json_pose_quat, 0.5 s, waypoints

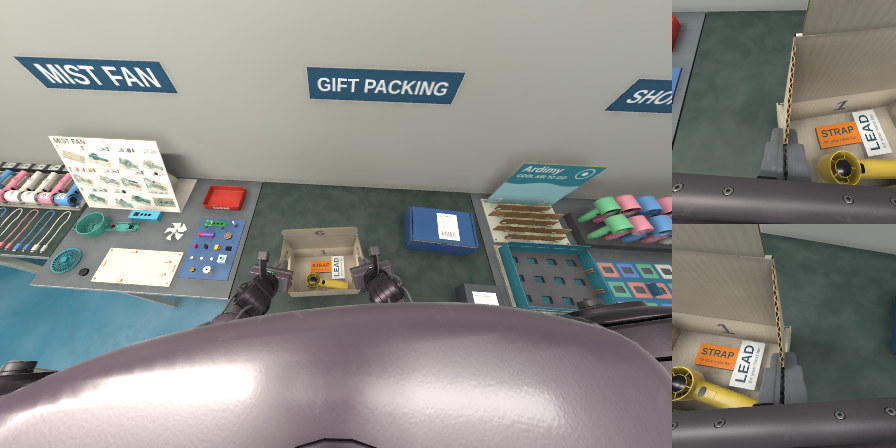R 365 -116 955, 69 9 -72, 18 -98 4, 2. L 378 140 956, 68 -16 -72, -28 -96 -4, 2. Base. Head -6 60. Camera 119 -6 1640, 49 -5 -87, -10 -99 0
{"right": {"position": [0.365, -0.116, 0.955], "rotation": [0.013, -0.922, -0.090, -0.376], "gripper": 0.002}, "left": {"position": [0.378, 0.140, 0.956], "rotation": [0.033, 0.916, -0.138, 0.375], "gripper": 0.002}, "base": [0.000, 0.000, 0.000], "head": [-0.100, 1.051]}

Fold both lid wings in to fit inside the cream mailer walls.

{"right": {"position": [0.357, -0.103, 0.938], "rotation": [-0.007, -0.889, 0.020, -0.458], "gripper": 0.000}, "left": {"position": [0.363, 0.118, 0.939], "rotation": [0.005, 0.887, 0.003, 0.461], "gripper": 0.000}, "head": [-0.099, 1.050]}
